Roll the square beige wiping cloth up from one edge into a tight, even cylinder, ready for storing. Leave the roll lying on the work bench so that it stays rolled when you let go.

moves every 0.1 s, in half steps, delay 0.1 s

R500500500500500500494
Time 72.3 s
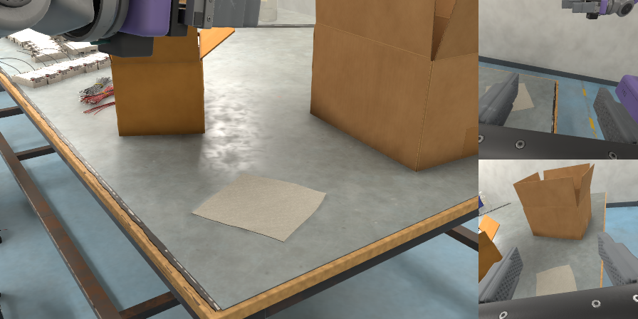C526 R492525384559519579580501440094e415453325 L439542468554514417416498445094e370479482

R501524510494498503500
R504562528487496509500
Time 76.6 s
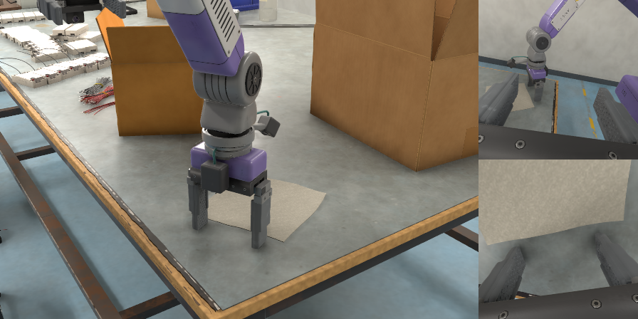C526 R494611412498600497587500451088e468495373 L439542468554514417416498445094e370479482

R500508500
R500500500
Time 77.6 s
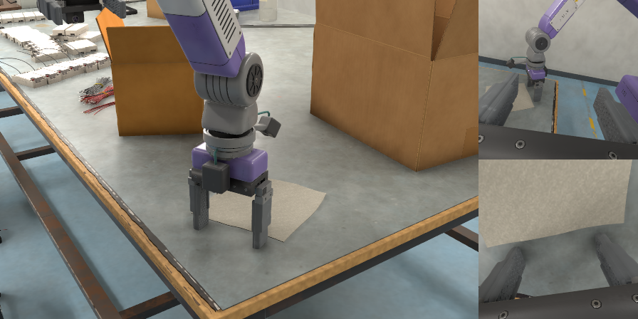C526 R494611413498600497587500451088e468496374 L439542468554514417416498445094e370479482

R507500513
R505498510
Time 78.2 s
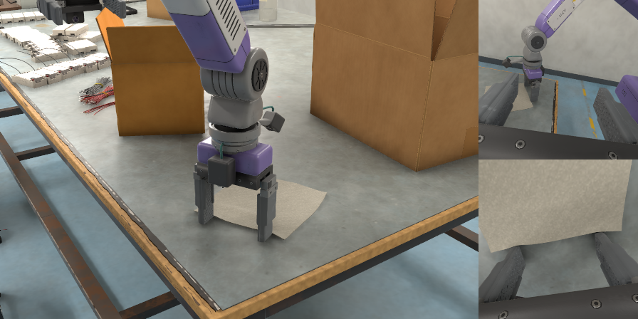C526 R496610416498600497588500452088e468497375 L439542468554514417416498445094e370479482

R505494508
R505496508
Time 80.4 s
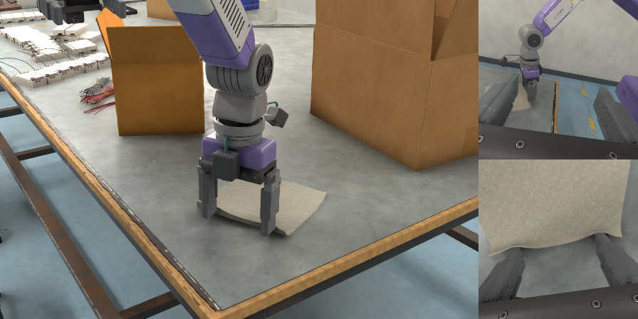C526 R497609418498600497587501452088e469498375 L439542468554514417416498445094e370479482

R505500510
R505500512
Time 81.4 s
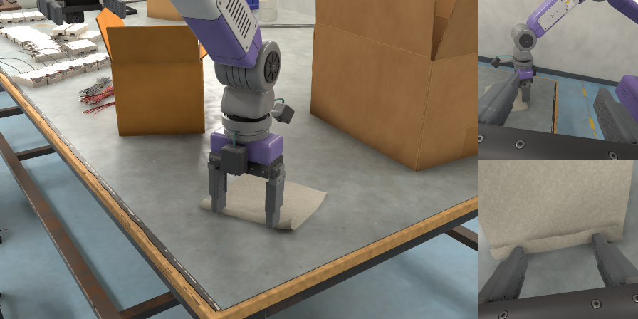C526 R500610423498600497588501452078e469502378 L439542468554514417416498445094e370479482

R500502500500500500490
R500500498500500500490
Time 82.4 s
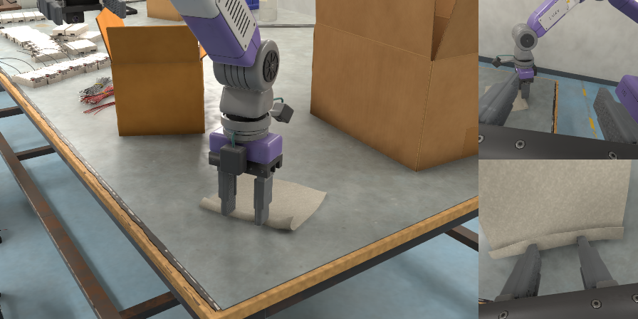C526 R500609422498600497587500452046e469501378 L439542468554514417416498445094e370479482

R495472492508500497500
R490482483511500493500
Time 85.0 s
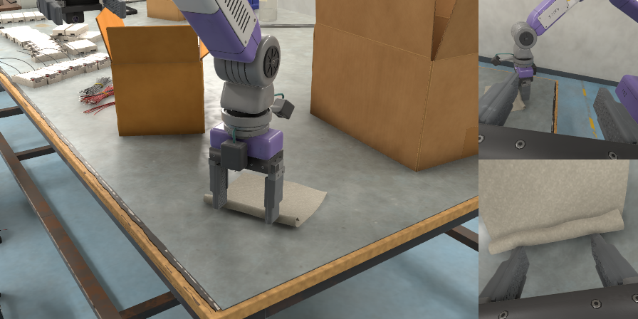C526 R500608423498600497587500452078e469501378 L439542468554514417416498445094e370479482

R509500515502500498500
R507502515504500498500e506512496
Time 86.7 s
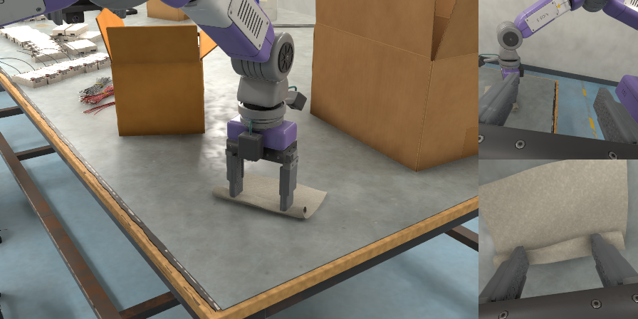C526 R506609434499600500587501452078e470510382 L439542468554514417416498445094e370479482

R500488500
R500488500
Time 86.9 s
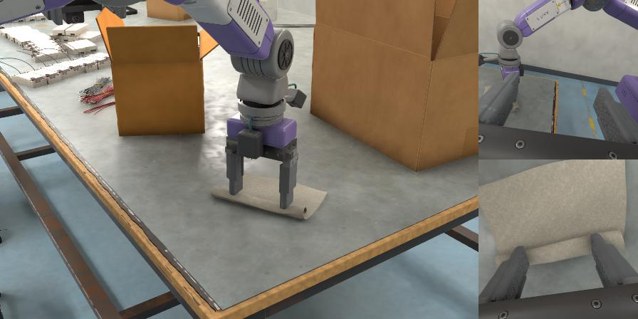C526 R506608434500600500587500452078e469509382 L439542468554514417416498445094e370479482

R498482498
R495478490
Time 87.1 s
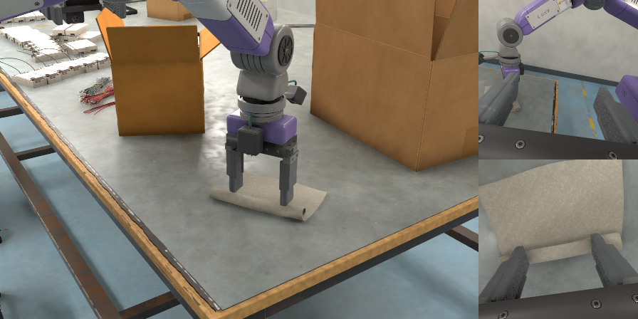C526 R506606434500600500587500452078e469508382 L439542468554514417416498445094e370479482

R483484469
R474496452
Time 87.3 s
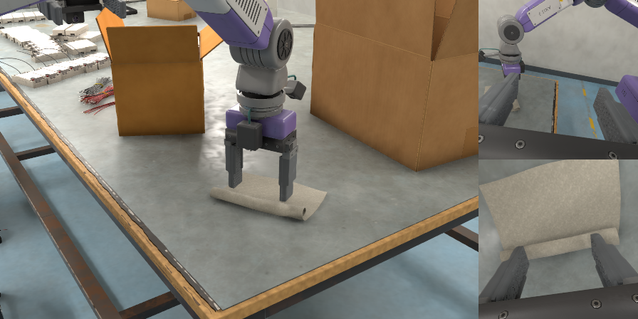C526 R505604433500600500587500452078e469506381 L439542468554514417416498445094e370479482

R481502464
R493502487
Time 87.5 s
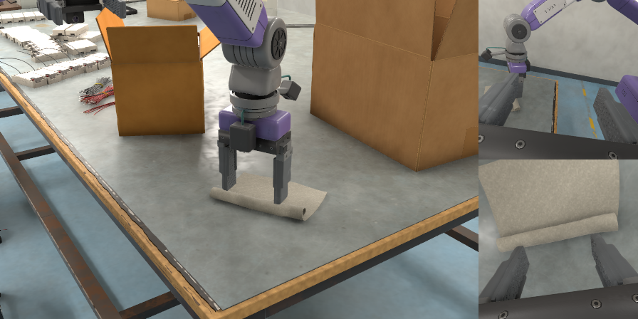C526 R503603428500600500588500452078e469501377 L439542468554514417416498445094e370479482

hold
hold
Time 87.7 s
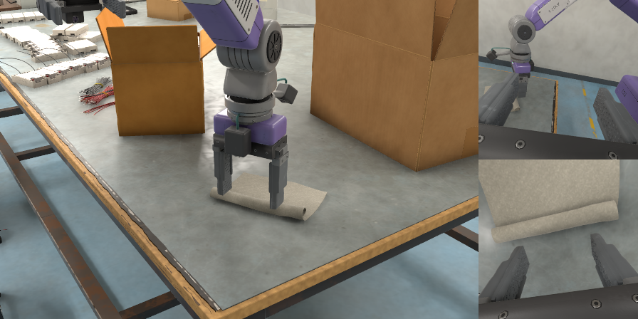C526 R502604426500600500588500452078e469500376 L439542468554514417416498445094e370479482

R498506496
R497514494
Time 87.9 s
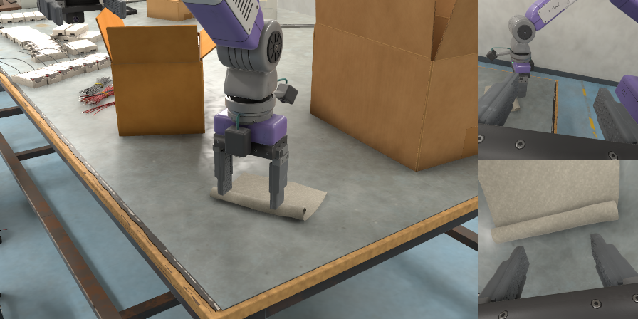C526 R502604426500600500587500452078e469500376 L439542468554514417416498445094e370479482

R498520496
R500522498
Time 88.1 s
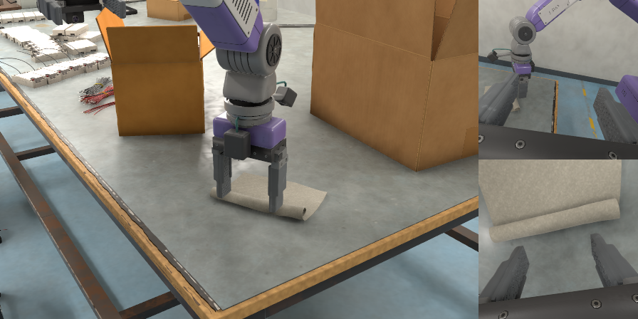C526 R501605426500600500587500452078e469500376 L439542468554514417416498445094e370479482

R500522498
R502520500
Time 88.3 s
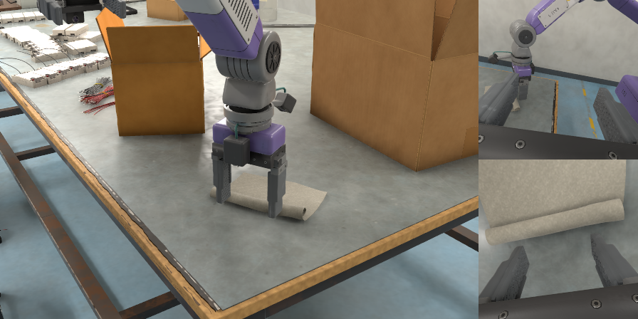C526 R501607425500600500587500452078e470502376 L439542468554514417416498445094e370479482

R505514508
R507506513
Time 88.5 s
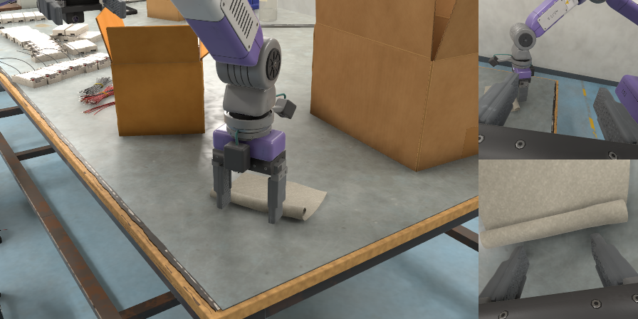C526 R501610425500600500587500452078e470503377 L439542468554514417416498445094e370479482

R507498515
R505494514
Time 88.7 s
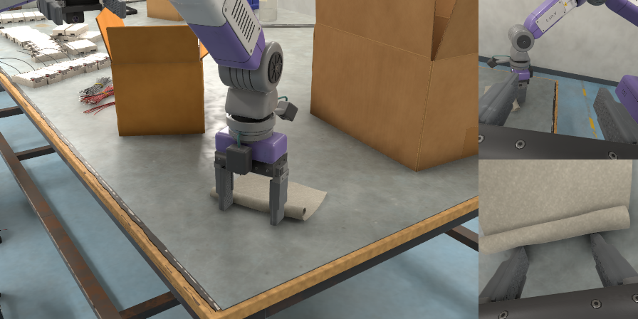C526 R502610427500600500587500452078e470505378 L439542468554514417416498445094e370479482

R505494514
R507494513
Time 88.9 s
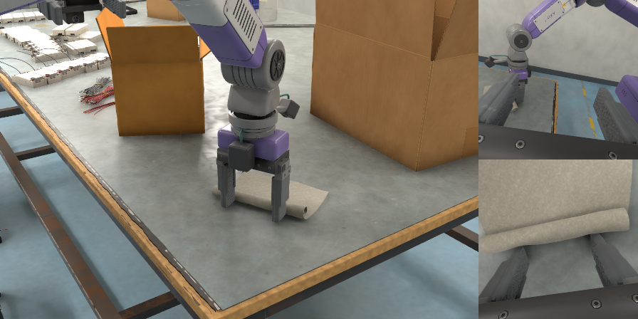C526 R503610428500600500587500451078e470506378 L439542468554514417416498445094e370479482

R509494513
R507494513
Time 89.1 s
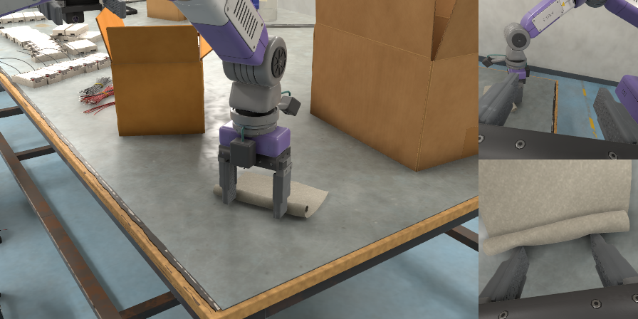C526 R504609430500600500587500451078e470506379 L439542468554514417416498445094e370479482

R507496515
R510500517504500498500
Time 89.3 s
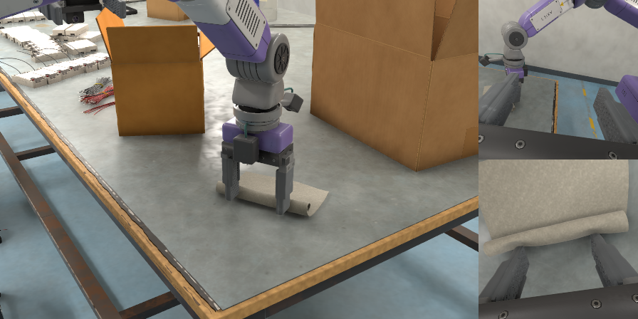C526 R504609431500600500587500452078e470507380 L439542468554514417416498445094e370479482

R512500519
R511500517504500498500
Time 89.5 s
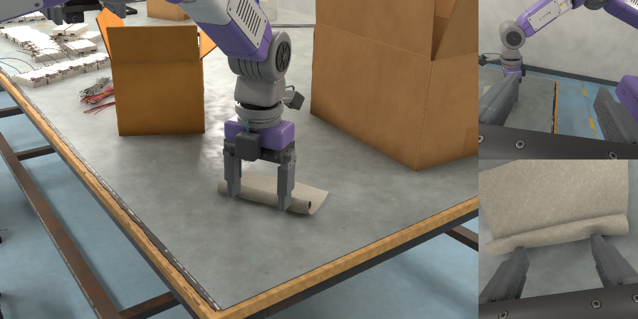C526 R505608433500600501588500452078e470508381 L439542468554514417416498445094e370479482

R510500519506500497500
R510500519
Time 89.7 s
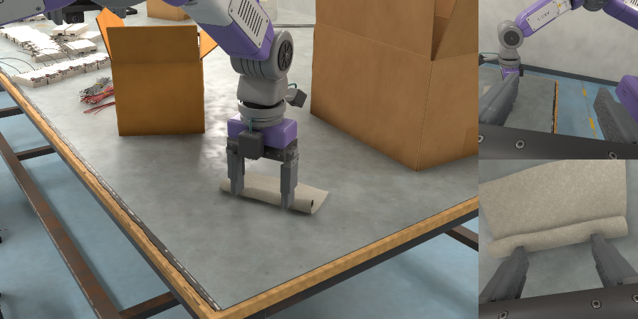C526 R507608435501600503588500452078e470510382 L439542468554514417416498445094e370479482

R510500517504500498500
R510500517504500498500
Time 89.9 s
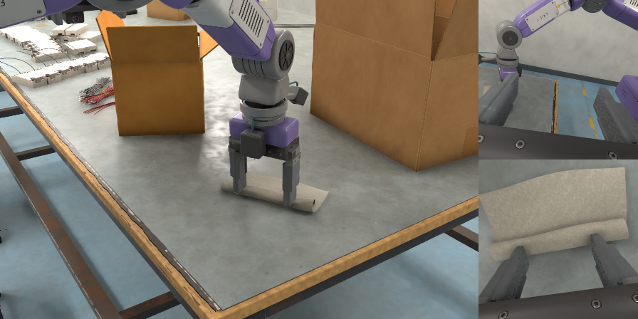C526 R508608437502600504587501452078e470511382 L439542468554514417416498445094e370479482

R507504509
R502506504
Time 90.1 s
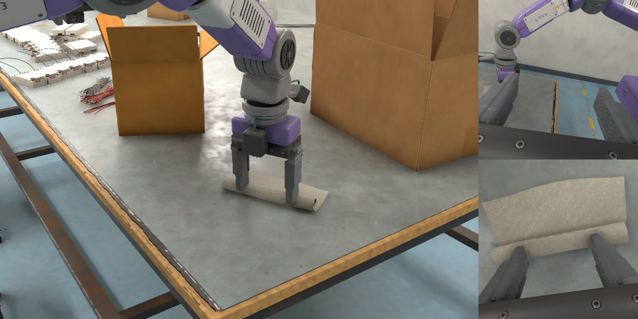C526 R509608439503600506587501452078e470512383 L439542468554514417416498445094e370479482

hold
hold
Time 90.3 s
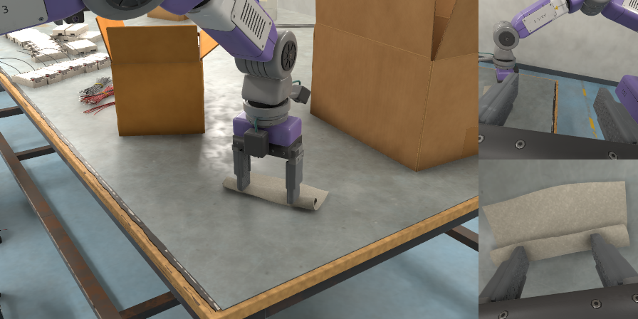C526 R509609439503600506587501452078e470513383 L439542468554514417416498445094e370479482

R500496500
R500492500
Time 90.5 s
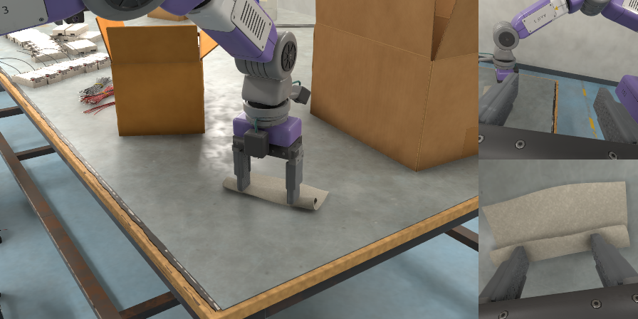C526 R509609440503600506587501452078e470513383 L439542468554514417416498445094e370479482

R500490500
R500490500
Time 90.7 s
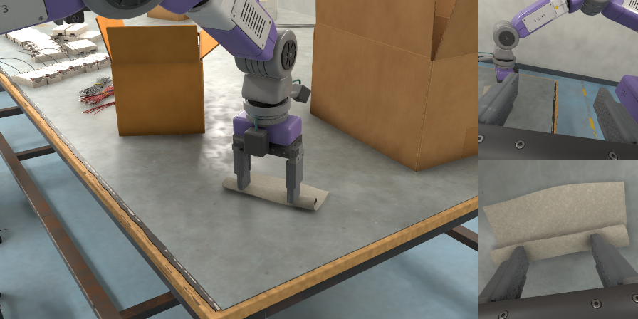C526 R509608439503600506587501452078e470512383 L439542468554514417416498445094e370479482

R500490500
R500490500
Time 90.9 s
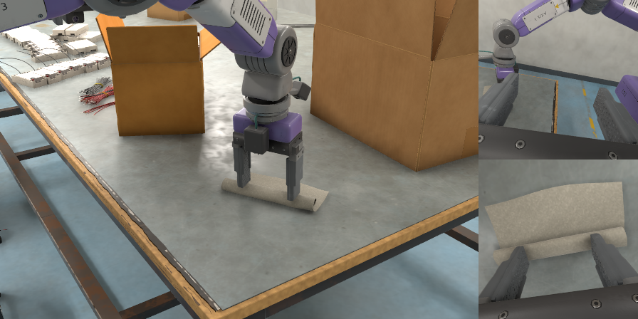C526 R509607439503600506587500451078e470511383 L439542468554514417416498445094e370479482

R498482498
R495476492
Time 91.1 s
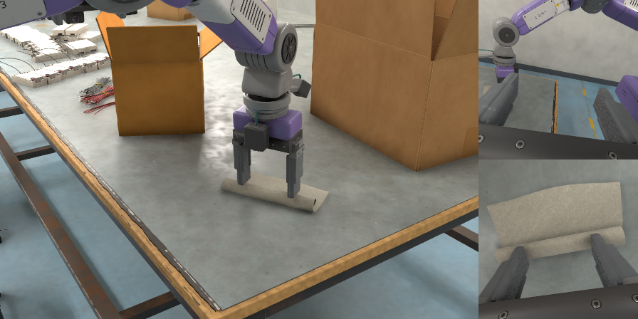C526 R509606439503600506587501452078e470511383 L439542468554514417416498445094e370479482

R486484473496500500500e497468488
R476500458492500505500e497470486
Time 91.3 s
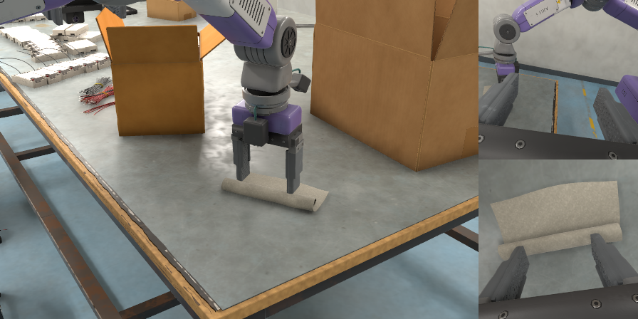C526 R509603439503600506587500452078e469508382 L439542468554514417416498445094e370479482

R483504469
hold
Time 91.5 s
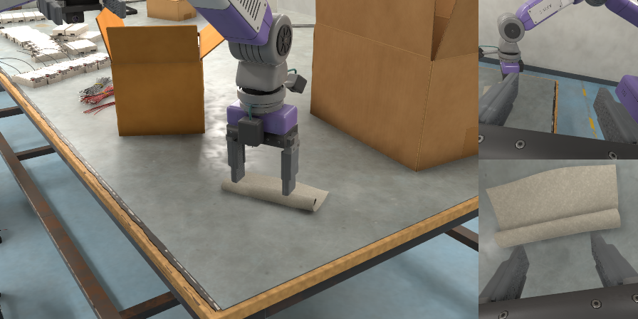C526 R506603434501600503587500452078e469505380 L439542468554514417416498445094e370479482

hold
hold
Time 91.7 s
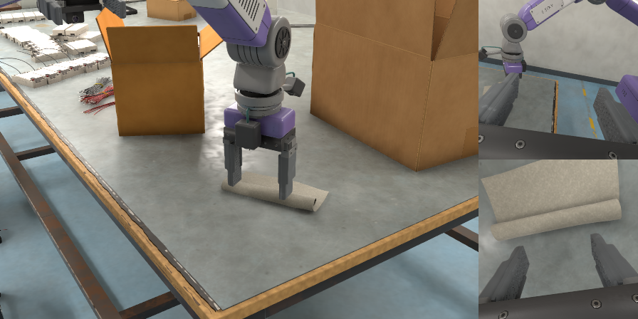C526 R505603433501600503587501452078e469504380 L439542468554514417416498445094e370479482

R500508500
R500516500
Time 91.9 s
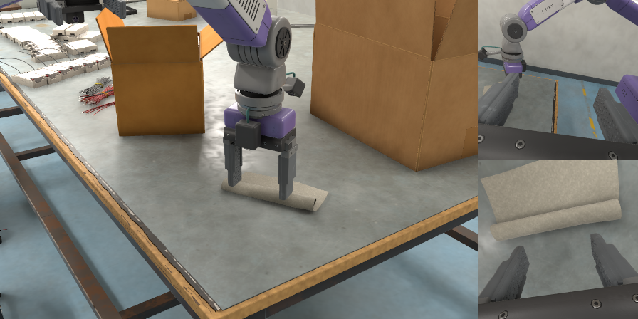C526 R506603433501600503587501452078e469504380 L439542468554514417416498445094e370479482

R500522500
R500522500
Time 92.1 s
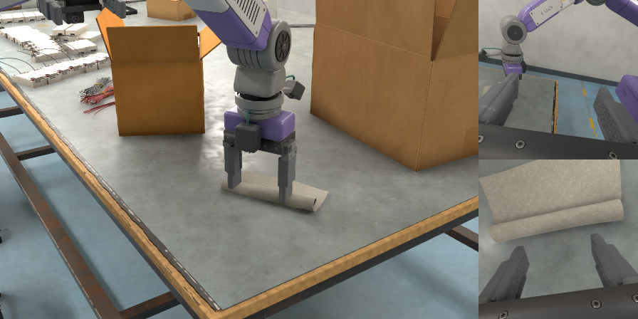C526 R505605433501600503587501452078e469505380 L439542468554514417416498445094e370479482

R500520500
R502518500
